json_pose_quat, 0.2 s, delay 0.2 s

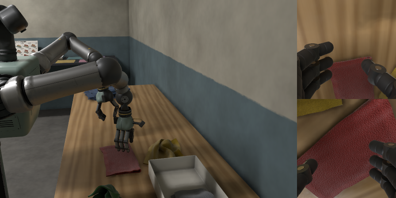R 500 47 93, 3 1 -100, -51 -86 -2, 75, tips 0 -52 145, 23 40 146, 0 41 147, -23 41 147. L 432 296 152, 15 0 -99, 98 -16 15, 40, tips 0 31 145, 23 -27 147, 0 -27 146, -23 -28 146. Base. Camera 377 -1132 674, 18 94 -29, 98 -19 0
{"right": {"position": [0.500, 0.047, 0.093], "rotation": [0.008, -0.964, 0.264, -0.013], "gripper": 0.075, "thumb": [0.000, -0.052, 0.145], "index": [0.023, 0.040, 0.146], "middle": [0.000, 0.041, 0.147], "ring": [-0.023, 0.041, 0.147]}, "left": {"position": [0.432, 0.296, 0.152], "rotation": [0.049, 0.758, 0.647, 0.058], "gripper": 0.040, "thumb": [0.000, 0.031, 0.145], "index": [0.023, -0.027, 0.147], "middle": [0.000, -0.027, 0.146], "ring": [-0.023, -0.028, 0.146]}, "base": [0.000, 0.000, 0.000]}

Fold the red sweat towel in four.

{"right": {"position": [0.471, 0.015, 0.099], "rotation": [0.013, -0.919, 0.392, -0.024], "gripper": 0.050, "thumb": [0.000, -0.037, 0.145], "index": [0.023, 0.028, 0.146], "middle": [0.000, 0.029, 0.147], "ring": [-0.023, 0.029, 0.147]}, "left": {"position": [0.422, 0.266, 0.133], "rotation": [0.047, 0.742, 0.666, 0.054], "gripper": 0.037, "thumb": [0.000, 0.028, 0.145], "ring": [-0.023, -0.026, 0.146]}}
